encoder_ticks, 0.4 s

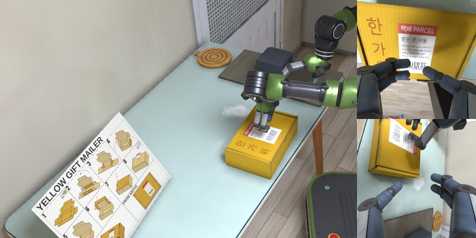R joints -41 -32 123 5 -74 35, 340 -44 177, 76 24 -60, 64 -12 76, 55, tips 0 -36 146, 12 35 147, -12 35 147. L joints -9 -1 95 40 -101 82, 421 94 117, 0 0 -100, -39 -92 0, 20, tips 0 19 130, 12 -18 131, -12 -18 131. Torso joints 735. Base. Camera 413 1184 1114, 21 -73 -65, -98 -15 -14
1586,1684,3448,2106,1211,2444,55,0,-36,146,12,35,147,-12,35,147,1940,2031,3125,2498,900,2975,20,0,19,130,12,-18,131,-12,-18,131,735,0,0,2048

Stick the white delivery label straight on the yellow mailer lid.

1759,1637,3491,2154,1195,2269,69,0,-44,146,12,43,147,-12,43,146,1950,2000,3093,2491,942,2928,20,0,19,130,12,-18,131,-12,-18,131,735,0,0,2048
